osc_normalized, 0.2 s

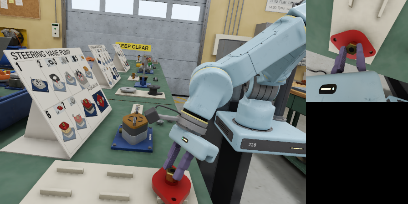R 523 -416 62, 21 -36 -91, -87 -50 0, 26. Camera 906 -478 312, -96 3 -28, 0 100 9

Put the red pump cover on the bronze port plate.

[-0.019, -0.008, 0.059, 0.000, 0.000, 0.000, 0.99]
